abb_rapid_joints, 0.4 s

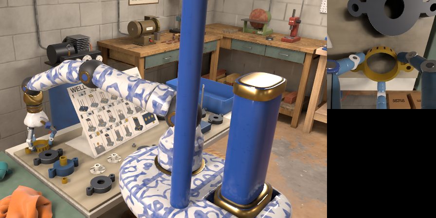R joints -12 74 0 42 -1 65 -47, 686 137 39, 0 -1 -100, 50 86 -1, 68, tips 0 -42 146, 36 20 146, -36 21 146. Torso joints 577. Base. Camera -469 722 737, 59 -70 -40, -75 -66 4
MoveAbsJ [-12.4,73.6,0.3,41.9,-0.8,64.7,-47.1], vmax, fine, tool0;
g_MoveTo 67.9;
Set_thumb [0.0,-42.4,146.1];
Set_index [36.2,20.1,146.1];
Set_middle [-36.5,21.0,146.2];
Set_torso [576.9];
Set_base [0.0,0.0,0.0];

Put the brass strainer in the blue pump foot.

MoveAbsJ [-12.3,62.8,0.6,48.5,-1.0,68.8,-47.0], vmax, fine, tool0;
g_MoveTo 52.9;
Set_thumb [0.0,-31.7,143.6];
Set_index [21.1,11.7,141.6];
Set_middle [-20.8,12.1,141.7];
